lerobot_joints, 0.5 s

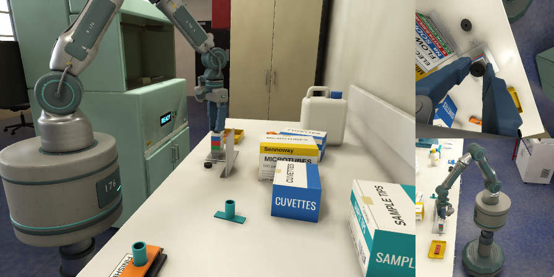R joints -30 27 112 0 41 -11, 464 248 120, 0 0 -100, -65 76 0, 28. Torso joints 254. Camera 626 -776 399, -17 94 -30, 98 18 -1
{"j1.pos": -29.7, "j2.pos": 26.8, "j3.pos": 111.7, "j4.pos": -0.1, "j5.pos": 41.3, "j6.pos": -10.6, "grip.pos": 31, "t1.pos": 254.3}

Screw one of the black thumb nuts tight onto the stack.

{"j1.pos": -28.9, "j2.pos": 28.2, "j3.pos": 109.5, "j4.pos": 0.1, "j5.pos": 41.7, "j6.pos": 56.2, "grip.pos": 21, "t1.pos": 254.2}
